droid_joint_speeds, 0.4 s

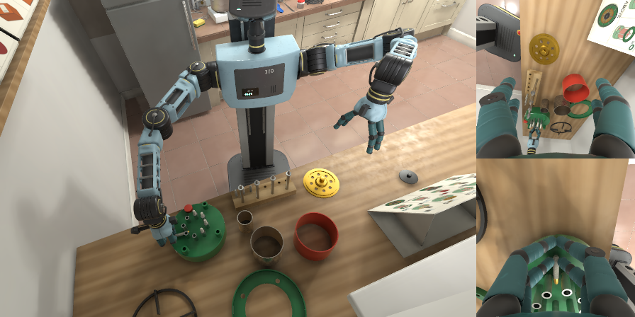R joints 86 40 -100 43 -85 79 -8, 602 -410 800, 0 -3 -100, -98 -20 0, 0, tips 18 -5 130, 19 8 131, -19 11 131, -19 -10 131. L joints 132 63 -110 103 -63 92 67, 453 260 1051, 9 -18 -98, 89 45 0, 112, tips 19 66 131, 19 -66 131, -19 -66 131, -19 66 131. Torso joints 607. Base. Camera 967 -118 1650, -63 -1 -78, 10 99 -9

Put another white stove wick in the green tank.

[0.01, 0.18, -0.01, 0.14, -0.02, -0.02, 0.25, 1.00, 0.000, 0.000, 0.000, 0.000, 0.000, 0.000, 0.000, 0.000, 0.000, 0.000, 0.000, 0.000, 0.00, 0.00, 0.00, 0.00, 0.00, 0.00, 0.00, 0.00, 0.000, 0.000, 0.000, 0.000, 0.000, 0.000, 0.000, 0.000, 0.000, 0.000, 0.000, 0.000, 0.000, 0.000, 0.000, 0.000]
